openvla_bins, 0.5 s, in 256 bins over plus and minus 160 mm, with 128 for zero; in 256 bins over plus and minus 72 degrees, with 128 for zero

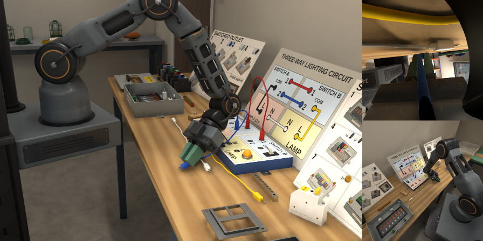R 20 104 1047, -56 79 -25, 68 26 -69, 11. Base. Camera 492, 1 -94 -35

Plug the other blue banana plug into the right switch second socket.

160 96 137 159 136 97 0 128 128 128
